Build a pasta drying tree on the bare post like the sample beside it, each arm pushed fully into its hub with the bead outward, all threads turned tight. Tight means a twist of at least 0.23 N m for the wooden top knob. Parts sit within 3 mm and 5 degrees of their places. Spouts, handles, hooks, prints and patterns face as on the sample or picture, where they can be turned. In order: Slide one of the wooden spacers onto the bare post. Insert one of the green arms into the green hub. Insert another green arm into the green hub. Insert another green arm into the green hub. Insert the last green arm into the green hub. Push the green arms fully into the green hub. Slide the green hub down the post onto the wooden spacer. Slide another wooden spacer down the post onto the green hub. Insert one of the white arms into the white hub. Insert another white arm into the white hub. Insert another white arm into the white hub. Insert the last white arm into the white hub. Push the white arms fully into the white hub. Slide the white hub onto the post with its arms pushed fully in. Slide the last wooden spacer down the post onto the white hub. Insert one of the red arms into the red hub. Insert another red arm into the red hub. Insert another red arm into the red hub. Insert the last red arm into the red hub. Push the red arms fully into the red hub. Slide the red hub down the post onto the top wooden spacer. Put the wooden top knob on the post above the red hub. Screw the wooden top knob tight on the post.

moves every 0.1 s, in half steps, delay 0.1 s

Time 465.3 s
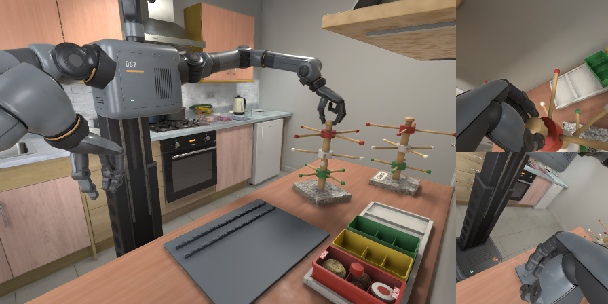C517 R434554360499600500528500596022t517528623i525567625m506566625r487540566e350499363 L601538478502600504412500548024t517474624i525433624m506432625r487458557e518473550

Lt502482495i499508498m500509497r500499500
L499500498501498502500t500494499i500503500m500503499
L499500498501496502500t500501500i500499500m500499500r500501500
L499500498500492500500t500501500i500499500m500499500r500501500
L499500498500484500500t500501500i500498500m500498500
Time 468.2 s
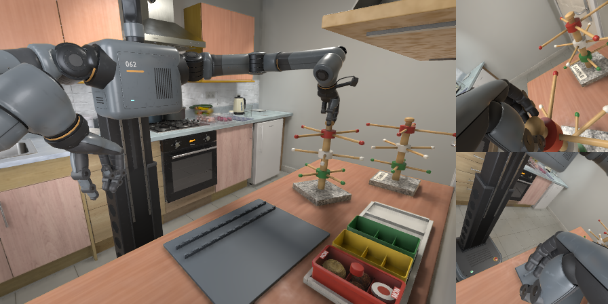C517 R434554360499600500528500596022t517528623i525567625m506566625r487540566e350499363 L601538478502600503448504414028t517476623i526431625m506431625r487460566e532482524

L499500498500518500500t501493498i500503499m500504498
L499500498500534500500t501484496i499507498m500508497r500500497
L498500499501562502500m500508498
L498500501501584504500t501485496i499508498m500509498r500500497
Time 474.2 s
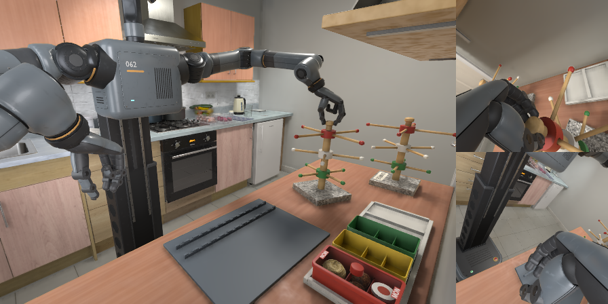C517 R434554360499600500528500596022t517528623i525567625m506566625r487540566e350499363 L601538478502600504404501528024t517473623i525433624m506432625r487460560e519474549

L499498498501534502500
L499500498501522502500m500512495r500499499
L499498498500512500500
hold
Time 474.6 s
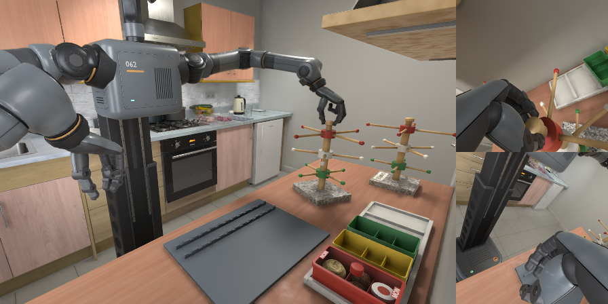C517 R434554360499600500528500596022t517528623i525567625m506566625r487540566e350499363 L601538478502600504413500550024t517474623i525433624m506432625r487458557e518474551

hold
Lt501483495i500507498m500509497r500499499
L499498498501498502500t500494499i500502500m500503499r500500499
L499498498500494500500t500501500i500499500m500499500r500501500
L499500498500490500500t500501500i500499500m500499500r500501501
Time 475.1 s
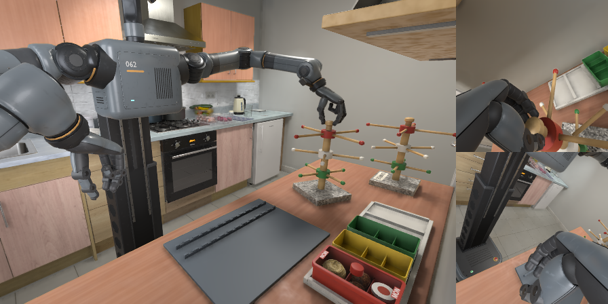C517 R434554360499600500528500596022t517528623i525567625m506566625r487540566e350499363 L601538478502600503413500549026t517475624i525433624m506432625r486458556e518474551

L499500498500482500500t500501500i500498500m500498500
L499500498500472500500t501501500i500497500m500498500
L500500500500462500500t501505500i501494500m500494500r500500501
L500500500501454498500t500507499i501493500m500493499r500501505
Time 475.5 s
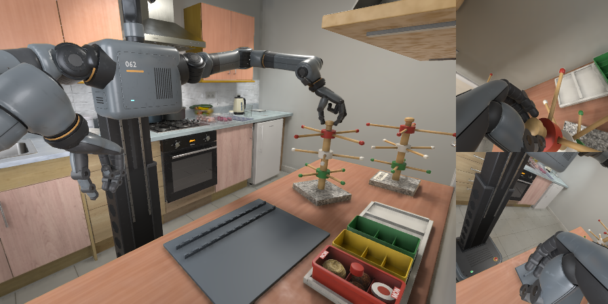C517 R434554360499600500529500596022t517528623i525567625m506566625r487540566e350499363 L601538477502600503406501534031t517477624i526430624m506429625r487458557e519474550

L500500500501446498500t500505499m500495499r500501505
L502500501499438498500t500502500m500498500r500501506
L502500499499430498500r500500505
L502500499499422498500
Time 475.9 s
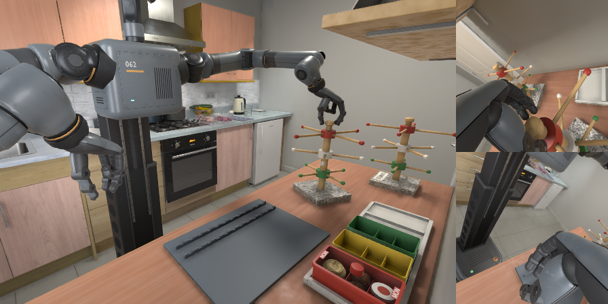C517 R434554360499600500529500596022t517528623i525567625m506566625r487540566e350499363 L601538478502600504401502485042t517483623i526424624m506423625r487460565e523477544

L502500499499412496500m500501500r500500502
L502500501499408496500
L501502502499414498500
L500502500499426498500
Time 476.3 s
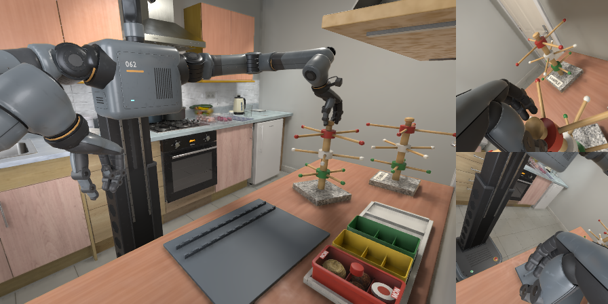C517 R434554360499600500528500596022t517528623i525567625m506566625r487540566e350499363 L601538478503600503425504434042t517483624i526424624m506424625r487460567e528481534

L500500500502446499500
L499500502502466499500
L499500502500484500500
hold
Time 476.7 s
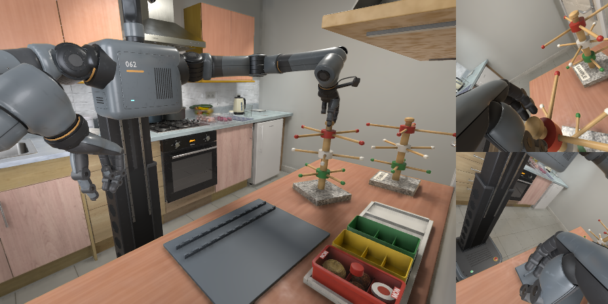C517 R434554360499600500528500596022t517528623i525567625m506566625r487540566e350499363 L601538478502600504454505412042t517483624i526424624m506424625r487460567e532484523

L500500500
hold
Lt500497500i500502500m500503500
L500500500500502500500t500495500i500504500m500505500
L498498501t500495500i500504500m500505500
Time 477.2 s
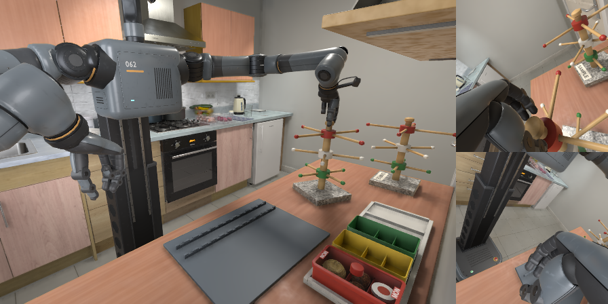C517 R434554360499600500528500596022t517528623i525567625m506566625r487540566e350499363 L601538478502600504454504412041t517482624i526424624m506425625r487460567e532484523

Lt500496500i500504500m500505500
Lt500496500i500504500m500505500
Lt500496500i500504500m500505500
L502500499500504500500t500496500i500504500m500501500
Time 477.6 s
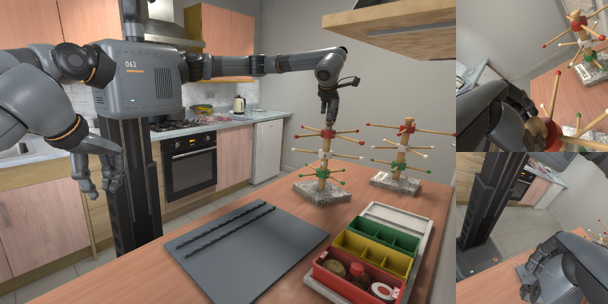C517 R434554360499600500528500596022t517528623i525567625m506566625r487540566e350499363 L601538478502600504453504412030t517477624i526430624m506431625r487460567e532484523

L500500500500516500500t500501500i500504500
L500500500501532502500t501492498i500503499m500505498r500500499
L500500500501558502500t501483495i499507498m500510496r500500497
L498500499501582502500t501482495
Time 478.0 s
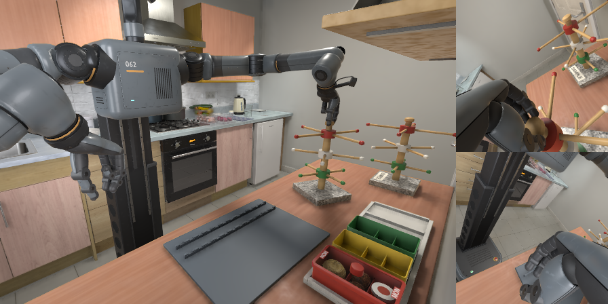C517 R434554360499600500528500596022t517528623i525567625m506566625r487540566e350499363 L601538478502600504443504418027t517476624i525432625m506432625r487460566e531483526

L498500499501590502500t501484496m500509497r500500497
L498500499503590503500t501482495i499508498m500510497r500500497
L498500499503584503500t502480494i499509498m500511496r500500497
L498500499501576504500t502477493i499510497m500513495r500500497
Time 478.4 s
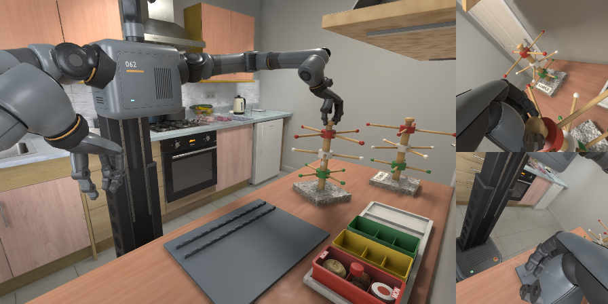C517 R434554360499600500528500596022t517528623i525567625m506566625r487540566e350499363 L601538478502600504405504468025t517474623i525433624m506432625r487460562e525478541

L498500499499566502500r500500497
L498500499501558502500
L498500499501552502500t502481494i499508498m500511496r500499498
L499500498501546502500t502479494i499509498m500512496
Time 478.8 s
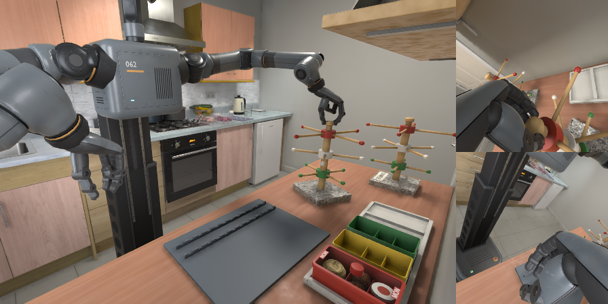C517 R434554360499600500528500596022t517528623i525567625m506566625r487540566e350499363 L601538478502600504402502519024t517473623i525433624m506432625r487460559e520475549

L499500498501532502500t502478493i499510498r500499499
L499500498500520500500t502484496i500506499m500509497r500499499
L499500498500510500500r500499499
Lt502482495i499507498m500510497r500499499
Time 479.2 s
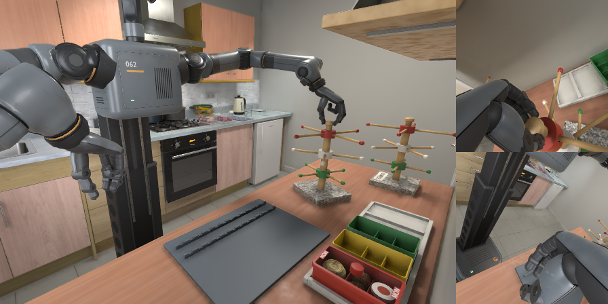C517 R434554360499600500528500596022t517528623i525567625m506566625r487540566e350499363 L601538478503600504410501543024t517474623i525433624m506432625r487458557e518474550

Lt502479494i499509498m500511496
Lt502477493m500512496
Lt502482495i499507498m500509497
Lt501494499i500502499m500503499
L499500498500498500500t500501500i500499500m500499500
L499500498500496500500t500501500i500499500m500499500
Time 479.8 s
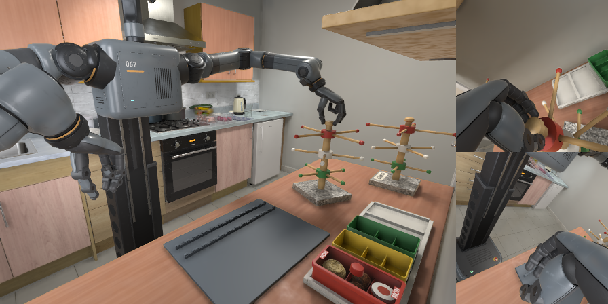C517 R434554360499600500528500596022t517528623i525567625m506566625r487540566e350499363 L601538478503600504410501544027t517475624i525433624m506432625r486457556e518474551

L499500498500492500500t500502500i500498500m500498500
L499500498500484500500t500502500i500497500m500498500
L498500501500474500500t500505500i501494500m500494500r500501502
L500500500500462500500t500506500i501494501m500493500r500501505
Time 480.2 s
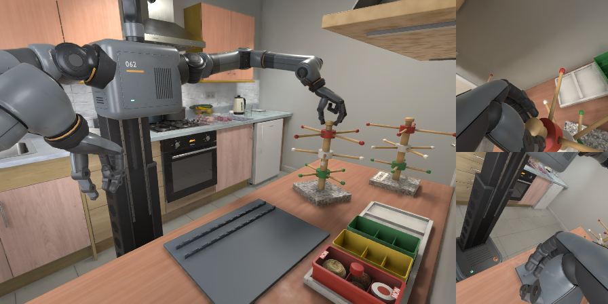C517 R434554360499600500529500596022t517528623i525567625m506566625r487540566e350499363 L601538477502600504406501533033t516478624i526429624m506428625r486458557e519474550

L500500500499454498500m500495500r500502506
L502498499499446498500i500498500r500502506
L502500499499438498500i500499500r500501505
L502500499499430498500
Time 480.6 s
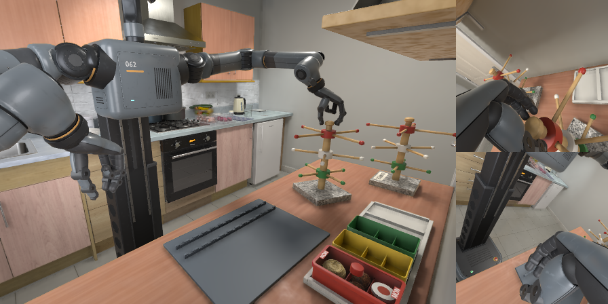C517 R434554360499600500529500596022t517528623i525567625m506566625r487540566e350499363 L601538477502600504400502500042t516483624i526425625m506423625r487460564e521476547

L502500501499424496500r500500502
L502500501499416496500r500500501
L501502502499412498500
L500502500499418498500
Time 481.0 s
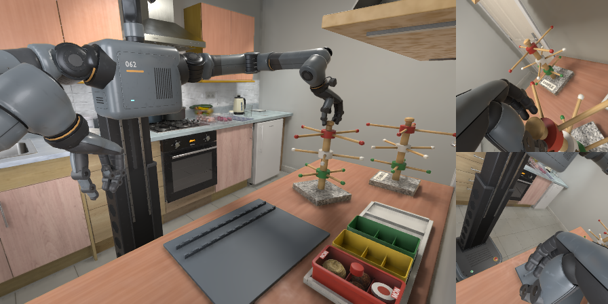C517 R434554360499600500528500596022t517528623i525567625m506566625r487540566e350499363 L601538478503600503417504444043t516483624i526424625m506423625r487460566e527480538

L500500500499432498500
L500500500500452500500
L501500502502470499500
L499502502502486499500
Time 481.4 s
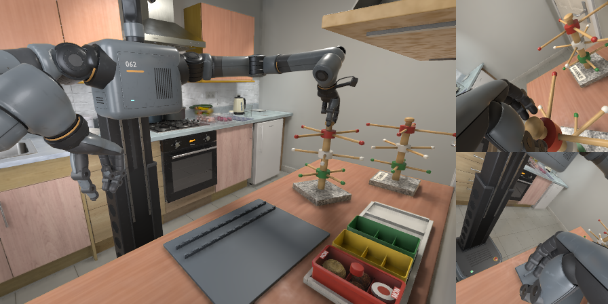C517 R434554360499600500528500596022t517528623i525567625m506566625r487540566e350499363 L601538478502600504451505413043t516483624i526424625m506423625r487460566e532485524

L498500501
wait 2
Lt500497500i500504500m500504500
Lt500495500i499506500m500506500
L500498500500502500500t500495500i499506500m500506500
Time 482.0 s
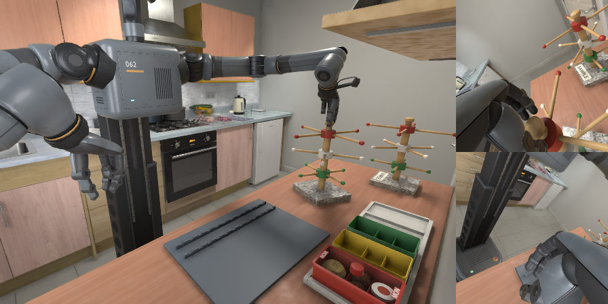C517 R434554360499600500528500596022t517528623i525567625m506566625r487540566e350499363 L601538478502600505453505412041t516483624i526425625m506424625r487460566e532485523

Lt500495500i499507500m500506500
Lt500496500i499507500m500506500
Lt500496500i500502500m500506500
L500500500500504500500t500499500i500503499m500502499
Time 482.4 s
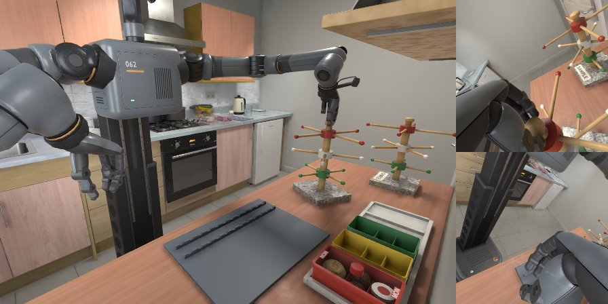C517 R434554360499600500528500596022t517528623i525567625m506566625r487540566e350499363 L601538478503600505452505412028t516477624i525432625m506431625r487460566e532485523

L499500498500516500500t501491498i499507498m500505498r500500499
L498500499501532502500t502483495i499511497m500508496r500500497
L498500499501558504500t502479494i499513497m500510496
L498500499501582504500r500500497
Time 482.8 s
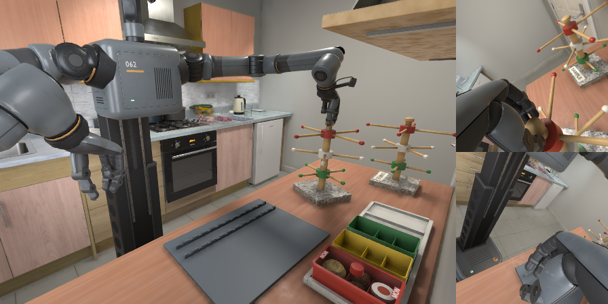C517 R434554360499600500528500596022t517528623i525567625m506566625r487540566e350499363 L601538478502600505437505422025t517475623i525433625m506433625r487460564e530483530

L496500499501590504500t502479494i499513496m500511496r500500497
L496500501501590504500t502477493i499514495m500512495r500500497
L496500501501582504500r500500497
L498500499501574504500i499514496m500512496r500500497
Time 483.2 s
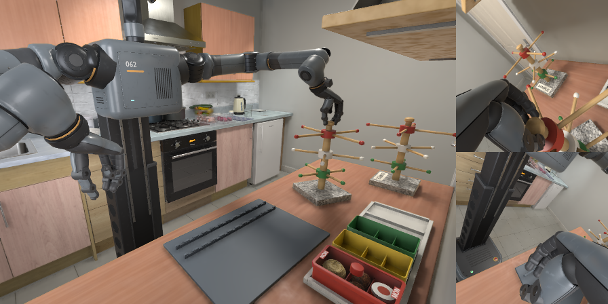C517 R434554360499600500528500596022t517528623i525567625m506566625r487540566e350499363 L601538478502600505405504469024t517475623i525434625m506433624r487460561e525479541

L498498499501566502500
L498498501501560502500
L498500501501552502500r500499499
L498498501501544502500
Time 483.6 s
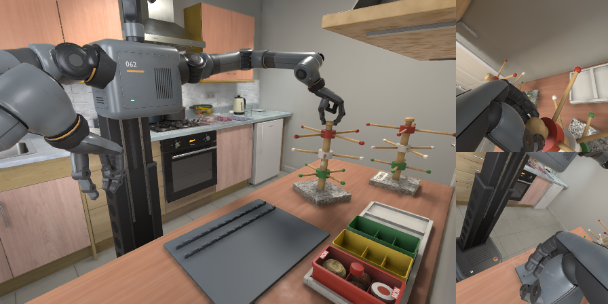C517 R434554360499600500528500596022t517528623i525567625m506566625r487540566e350499363 L601538478503600505403502525024t517475623i525434625m506434625r487460558e519475550

L498498501501532502500
L500498500501520502500r500499499
L500498500501510502500
hold
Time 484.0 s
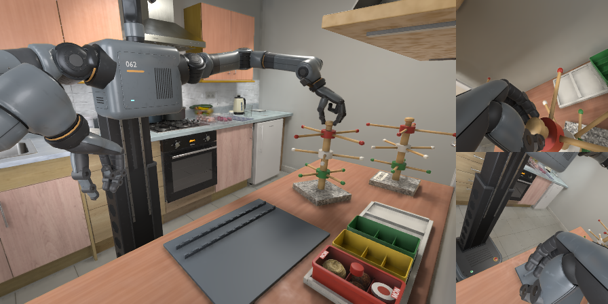C517 R434554360499600500529500596022t517528623i525567625m506566625r487540566e350499363 L601538478503600505410501544024t517475623i525435625m506434625r487459557e518475551

hold
Lt502482495i499510497m500508497r500499500
L498498501500498500500t501494499i500503499m500503499
L498498501500496500500t500501500i500499500m500499500r500501500
L498500501500492500500t500501500i500499500m500499500r500501500
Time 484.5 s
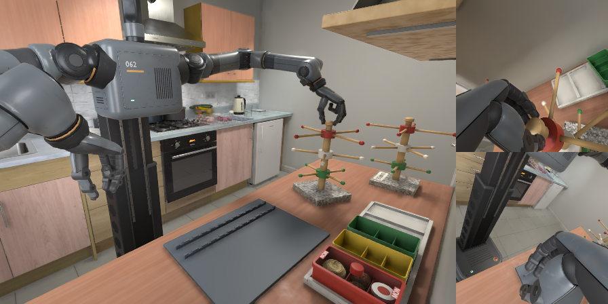C517 R434554360499600500529500596022t517528623i525567625m506566625r487540566e350499363 L601538478503600504411501545025t517476624i525434625m506434625r486457557e518475551

L498500501500482500500t500501500i500498500m500498500
L498500501500474500500t500502500i500498500m500498500
L500500500500462500500t500505500i501493500m500494500r500500502
L502500499499454498500t500506500i501491500m500491499r500501505
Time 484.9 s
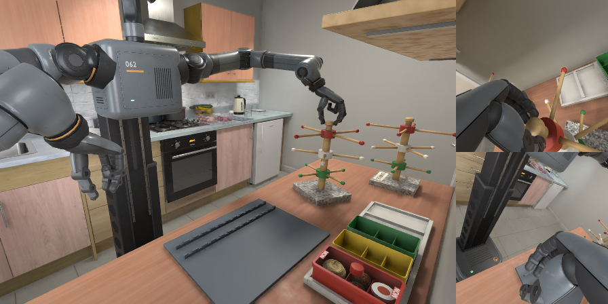C517 R434554360499600500528500596022t517528623i525567625m506566625r487540566e350499363 L601538478502600504405501530031t517478624i526431625m506430625r487458557e519475549

L502500499499446498500t500504500i501494500m500494500r500501505
L500500500499438498500m500498500r500501506
L500500500499430496500r500500505
L502500499499424496500r500500504
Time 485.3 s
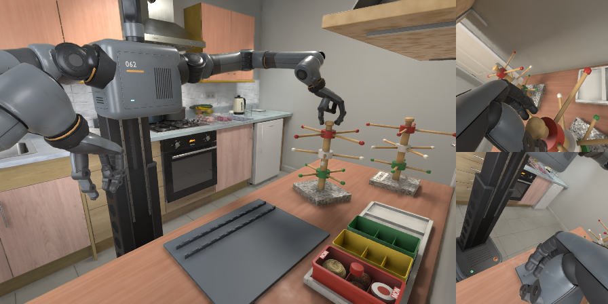C517 R434554360499600500528500596022t517528623i525567625m506566625r487540566e350499363 L601538478502600504400502494043t516483624i526424625m506423625r487460563e522477546

L502500499499416496500
L502500499499412496500
L502500499499420498500
L500502500499432498500
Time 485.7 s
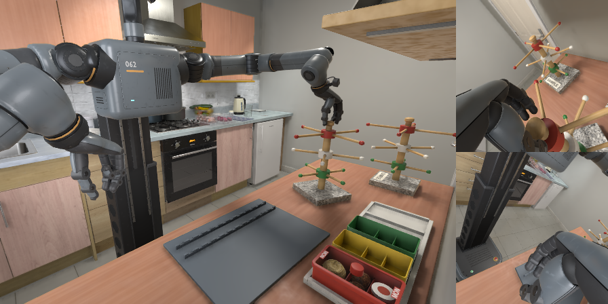C517 R434554360499600500528500596022t517528623i525567625m506566625r487540566e350499363 L601538478503600504422505438043t516483624i526424625m506424625r487460566e529482534

L500502500499452498500
L498500501500470500500
L499500502
hold
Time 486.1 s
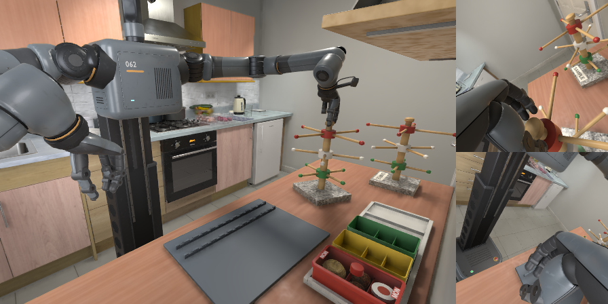C517 R434554360499600500529500596022t517528623i525567625m506566625r487540566e350499363 L601538478503600504451505413043t516483624i526424625m506424625r487460566e532485524

L501500502500500500500
L500500500
Lt500497500i500504500m500503500
L499500498t500494500i499506500m500506500
